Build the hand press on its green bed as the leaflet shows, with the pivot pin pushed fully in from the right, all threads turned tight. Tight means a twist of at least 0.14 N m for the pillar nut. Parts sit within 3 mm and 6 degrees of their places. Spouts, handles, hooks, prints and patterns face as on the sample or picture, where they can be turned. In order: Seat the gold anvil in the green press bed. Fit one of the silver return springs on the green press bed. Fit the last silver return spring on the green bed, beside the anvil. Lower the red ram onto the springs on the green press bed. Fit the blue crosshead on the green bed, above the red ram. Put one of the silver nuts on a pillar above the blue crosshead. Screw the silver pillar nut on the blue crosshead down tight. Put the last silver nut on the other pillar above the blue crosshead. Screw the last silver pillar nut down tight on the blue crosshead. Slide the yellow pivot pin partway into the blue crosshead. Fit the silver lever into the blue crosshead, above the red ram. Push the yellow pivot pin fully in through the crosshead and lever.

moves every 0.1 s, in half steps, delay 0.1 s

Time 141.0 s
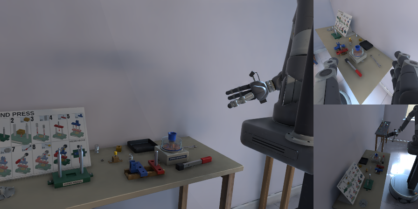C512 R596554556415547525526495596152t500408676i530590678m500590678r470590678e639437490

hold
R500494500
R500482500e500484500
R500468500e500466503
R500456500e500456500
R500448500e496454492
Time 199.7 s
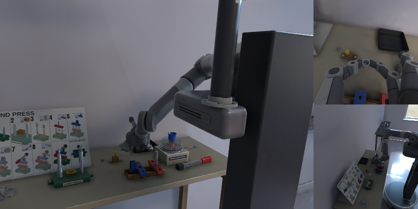C512 R470615540469570564585491552014t500480674i530597675m500518677r470606672e557509543

R444436444500478500500i500498501e467464498
R439438438500476500500e466468499
R439440435500476500500
R437444434499476502500
R434448434499474502500e456468489
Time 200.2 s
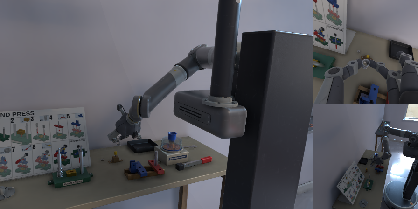C512 R456599525458570557574490567014t500480674i530595676m500518677r470606672e549501543

R433450433500474500500e454474488
R433454433500474500500e455480487
R431458432500474500500e455480487
R431464432499474502500e454480486
R436480445499478502500e458492486
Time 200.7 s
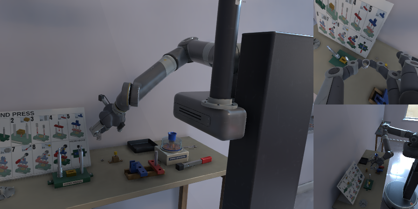C512 R437586506445570545555490583014t500480674i530595676m500518677r470606672e536493539

R445498464500482500500e466506489
R460514490
R475518507
R490516507
hold
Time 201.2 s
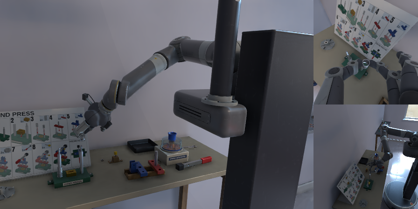C512 R424586498440570538545490589014t500480674i530595677m500518677r470606672e527494536

R500500500
R500500500
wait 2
R502500501
hold
R500502500
R501510498499500502500
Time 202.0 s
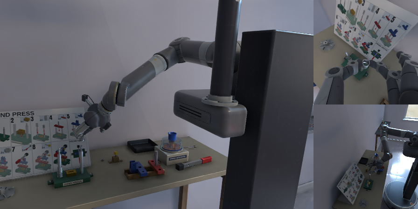C512 R423587498440570538544490589014t500480674i530595677m500518677r470606672e526495536

R501520498
R501524498500500503500
R500526500
R500534500e497532500
R501540498e497532500
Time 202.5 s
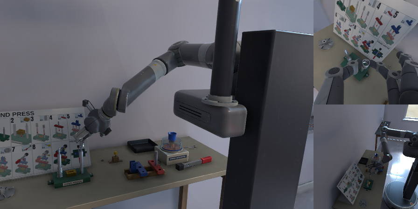C512 R423594498439569538545491589014t500480674i530595677m500518677r470606672e526501536

R500542500
R500542500
R500550500e497538498
R502560501e498548496
R500564500e495548494
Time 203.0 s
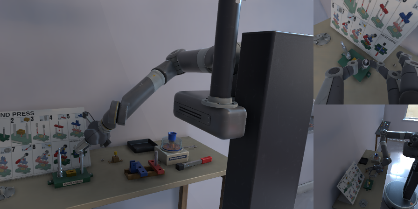C512 R423606498439569538545491589014t500480674i530595677m500518677r470606672e524508536

R501564498e493542492
R501554498e495534494
R500542500e498532493
R502532501
R503520500
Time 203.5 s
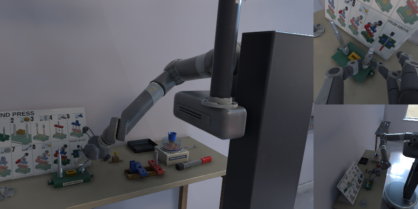C512 R423621498439569538545491589014t500480674i530595677m500518677r470606672e523520534

R502510501
R500504500
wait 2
Rt500520492m500468484
Rt500507498m500488496r500501500
Rt500499500m500501500
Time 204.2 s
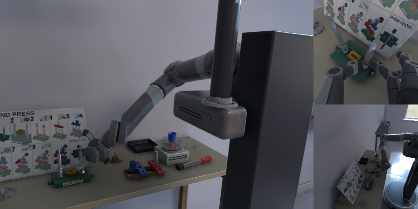C512 R423623498439569538545491589014t500480674i530595677m500518677r470606672e523522533

Rt500498500m500502500
Rt500497500m500503500
Rt500496500m500503500
Rt500491500i500515492m500508500r500509494
Rt500493501i500519489r500513490
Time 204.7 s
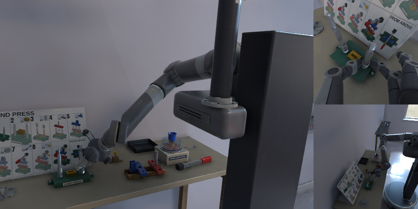C512 R423623498439569538545491589022t500476675i530595677m500522677r470606671e523522533

Ri500519489
Ri500516489m500502501r500510492
Ri500512490m500501501
Rt500499500i500508493
hold
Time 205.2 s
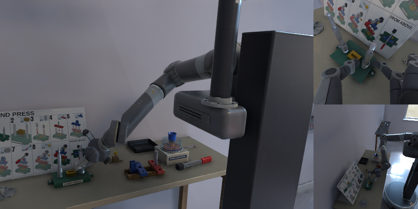C512 R423623498439569538545491589036t500470676i530620661m500529678r470619662e523522533

Ri500505496r500504496
hold
Ri500505496
Ri500502498r500505496
R503498500m500499500r500504497
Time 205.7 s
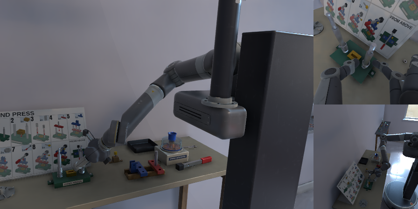C512 R423623498439569538545491589037t500469676i530624658m500529678r470621660e523522533

R512490494t500504499i500499501m500493498r500502498
R523482489t500502500i500502498m500498500r500501499
R527478487t500505499i500501499m500492498r500499501
R531478485t500500501i500502498m500501501r500502498
R535476486500496500500i500503497
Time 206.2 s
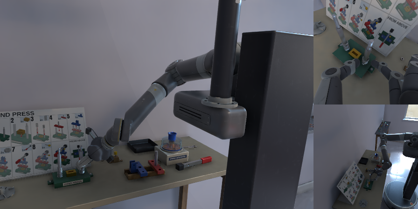C512 R428620496439569538545491589030t500472675i530623659m500525678r470623659e525520534

R542472491500490500500
R543474502499482502500m500502500r500503497
R541476515499472502500
R539478521499466502500
R542478521499464502500r500504496
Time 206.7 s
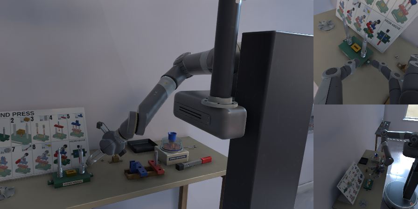C512 R438613495433569529532492594032t500471676i530622659m500526678r470622660e535510539

R542480521499464502500
R542480521499464502500
R542482521499464502500
R541482523499464502500
R542484524499462502500
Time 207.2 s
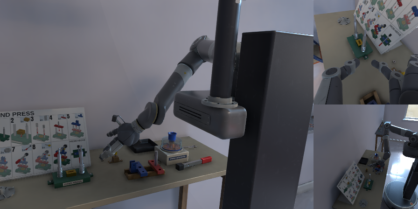C512 R449607500427568505499492600032t500471676i530622659m500526678r470622659e554491543

R541484523499462502500
R541484523499464502500
R539486524497464500500
R539486524496464502500
R539488524498464503500
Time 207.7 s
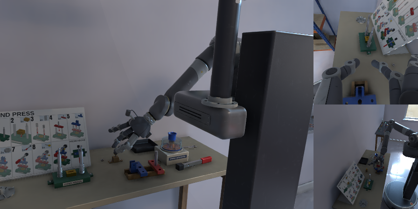C512 R461603505429567479466492594032t500471676i530622659m500526678r470622659e577487541

R539488524499464502500
R538488523497464500500
R536490522497464500500
R538490523497464500500
R538490523497464500500
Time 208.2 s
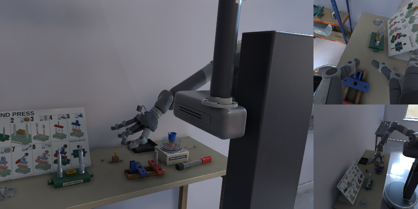C512 R473599511441565453434493575032t500471676i530622659m500526678r470622659e595497538

R536492522497464500500
R535494521497464500500
R533492519497464500500
R535494521497464500500
R533496519497464500500
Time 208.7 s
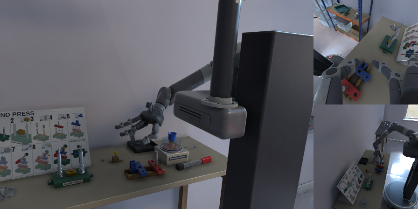C512 R483597516457564436414494551032t500471676i530622659m500526678r470622659e592498539

R534496518498464499500r500503497
R536496519498464499500r500504496
R535498521498464499500
R533498519498464499500
R533500519498464499500
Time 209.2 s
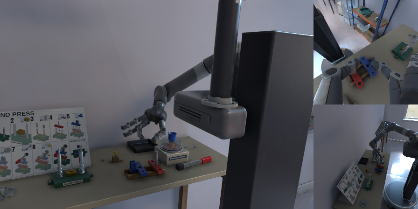C512 R494596521480563425402494520032t500471676i530622659m500526678r470622660e582496541

R533502517498464499500
R526514505498472499500e461506506
R518526493498480499500e472516504
R510532487e483518503
R502526487501496498500e490518503
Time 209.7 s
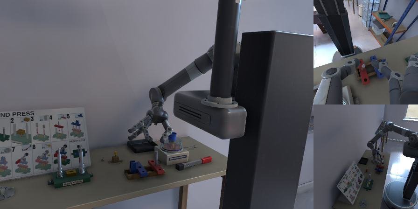C512 R503599523502561421400494493032t500471676i530622659m500526678r470622660e572497543

R502516491
hold
R500502500
hold
hold
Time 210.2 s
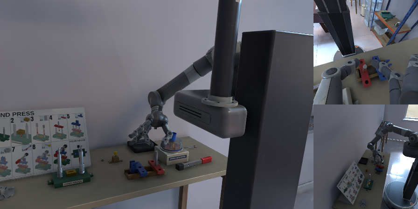C512 R504603522504561421400495491032t500471676i530622659m500526678r470622660e572499543

R500514500
R498530499
R498536499
R499536502
R499532502
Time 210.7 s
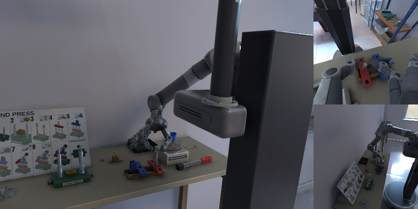C512 R503609522504561421400495491032t500471676i530622659m500526678r470622660e570503543

R500530500
R501524498
R501516498
R500508500
hold
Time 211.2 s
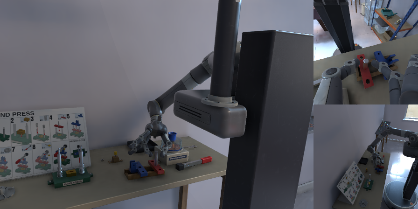C512 R503615522504561421400495491032t500471676i530622659m500526678r470622660e568508543

hold
R500500500
Rt500505500i500502498m500496500r500503497
Rt500506500m500495500
hold
Rt500506500i500503497m500495500
Rt500506500m500495500
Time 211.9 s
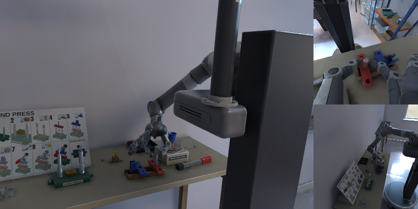C512 R503615522504562421400495491023t500476676i530621660m500522678r470621660e568508543

Rt500506500
Rt500506500m500495500
Rt500506500m500495500
Rt500500499m500495500
R498500499t500506497m500493497
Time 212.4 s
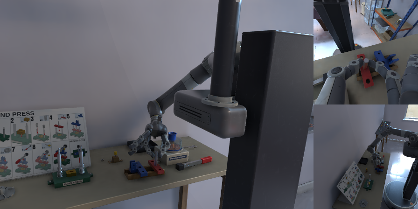C512 R503615522504562421400495491011t500482677i530621660m500516678r470621661e568508543

Rt500517492i500500499m500477489r500501499
Rt500528486i500497503m500463478r500497502
Rt500531484i500494505m500460475r500493505
Rt500529485i500493505r500493505
Ri500493505r500496503
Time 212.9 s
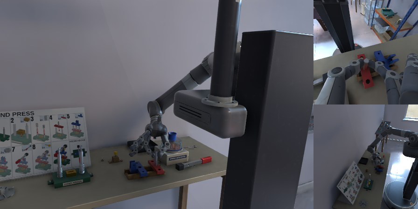C512 R503616522504562421400495491007t500484675i530616664m500514677r470612667e568508543

Ri500494504r500499501
Ri500494504
Ri500494504m500459475r500501499
hold
hold
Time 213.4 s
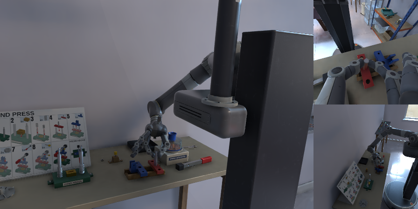C512 R503616522504562421400495491007t500484675i530606672m500514677r470608670e568508543

Ri500498501r500497502
Rr500495503
R502494501
R502482501i500498501r500498501
R500468500i500498501r500498501
R498460499e516476499
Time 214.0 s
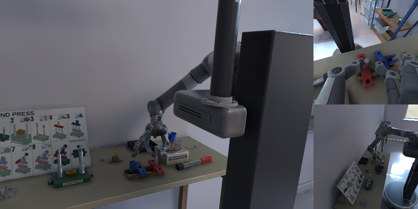C512 R503614522504562421400495491007t500484675i530603673m500514677r470603673e568507543

R499454502i500498501r500498501
R499448502497502500500
R493444500497504500500
R470450490500514500500i500498501r500498501
R445454484500526500500
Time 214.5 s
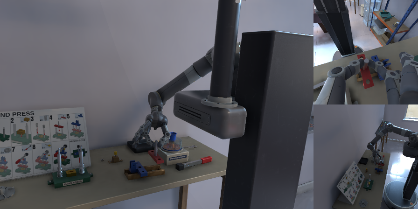C512 R503602522502561421400495493007t500484675i530601674m500514677r470602674e572499543

R430458480500534500500e527500497
R425460480500536500500e531498495
R425462480499538502500
R425464480499538502500
R425466480499538502500
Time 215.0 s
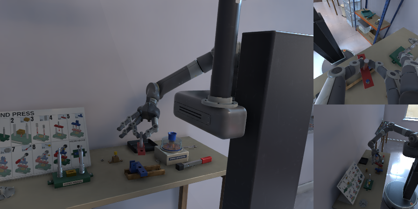C512 R482590516477562425404496526007t500484675i530600675m500514677r470600674e578495542

R424466478499540502500
R425468477499540502500
R425468477500538503500e507490498
R424470478500538503500e498490499
R424472478502538501500e493482500
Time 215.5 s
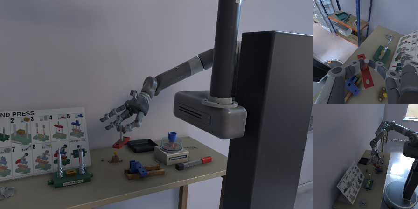C512 R462582511454561436417496555007t500484675i530600675m500514677r470600674e580493542

R423474476502538501500e480474500
R422474475500538503500e466464499
R422476477499538502500
R424478478499538502500
R423484476502538501500
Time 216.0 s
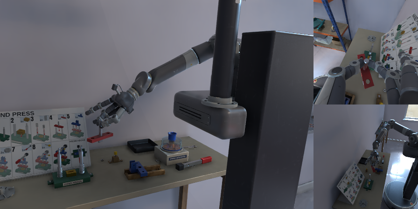C512 R441576505435562455441496580007t500484675i530600675m500514677r470600674e571484541

R422490475502538501500
R421496476502538501500
R424504478502538501500
R434512488502532501500
R446518500503524502500
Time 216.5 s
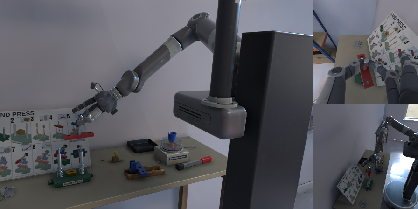C512 R419575499424562480472496596007t500484675i530600675m500514677r470600674e543467535

R463520513503514502500
R481518519
R492510514
hold
hold
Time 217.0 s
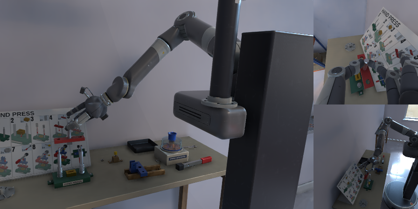C512 R410580501422561490483495598007t500484675i530600675m500514677r470600674e531469532

hold
hold
hold
hold
R503496502
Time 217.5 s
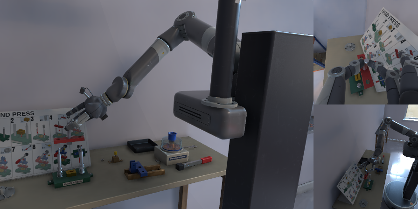C512 R410580501422561490483495598007t500484675i530600675m500514677r470600674e531469532

hold
hold
hold
R507498488
R515500476500498500500
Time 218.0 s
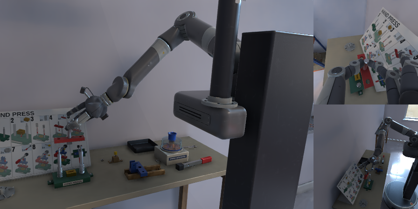C512 R410580501422561490483495598007t500484675i530600675m500514677r470600674e531469532

R518500469
R517500473
R513504480500498500500
R507510488
R504512495
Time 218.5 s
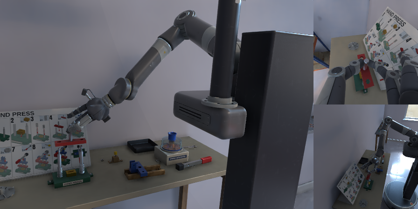C512 R414581495422561489482495598007t500484675i530600675m500514677r470600674e531468531

R501514498
R502518501
R503520500
R502520501
R502518501
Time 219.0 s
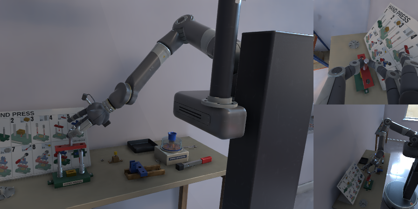C512 R414586494422561488481495598007t500484675i530600675m500514677r470600674e530473533

R502510501
hold
hold
hold
R500500497502500501500
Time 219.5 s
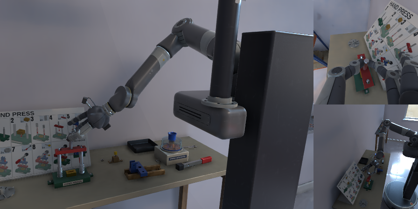C512 R414589494422561488481495598007t500484675i530600675m500514677r470600674e529475534

R500504497
R500508497
R501508498
R503506500
R503504500
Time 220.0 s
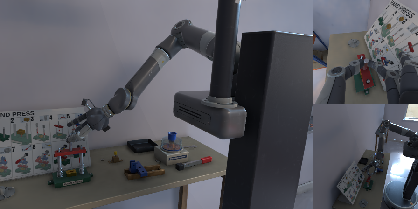C512 R414591493422561489481494598007t500484675i530600675m500514677r470600674e528477534

R500504500
hold
hold
R503496500
hold
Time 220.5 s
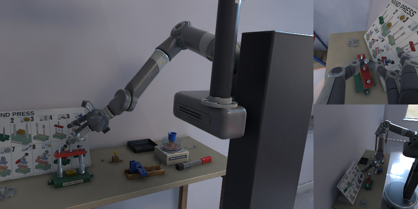C512 R414592494422561489481494598007t500484675i530600675m500514677r470600674e528479534

hold
R502512501
R503526500
R501532498
R500532500
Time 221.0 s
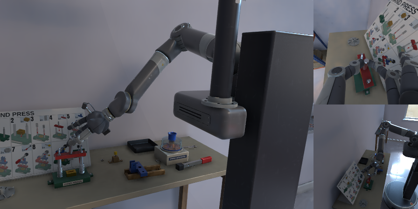C512 R414595493422561489481494598007t500484675i530600675m500514677r470600674e528482535

R502530501
R503528500
R502520501
R503514500
R503506500
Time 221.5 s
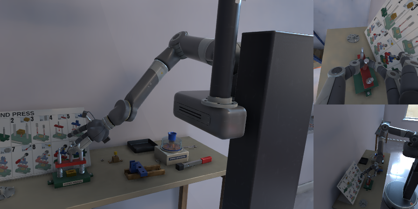C512 R414604494422561489481494598007t500484675i530600675m500514677r470600674e527490536

hold
R502500501
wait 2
R500502500t500521490i500499500m500467482r500499500
Rt500507497m500488495
Rt500499500i500501500m500501500r500501500
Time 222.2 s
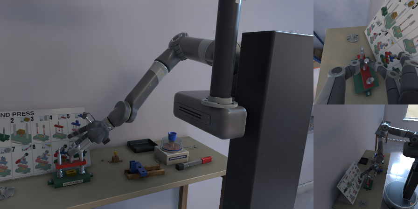C512 R414604494421561489481494598007t500484675i530599675m500514677r470599675e527491536

Rt500498500i500501500m500502500r500501500
Rt500497500m500503500
Rt500496500m500503500
Rt500490500i500512493m500509500r500512493
R501500498i500514491m500507500r500513491
Ri500513492r500512492
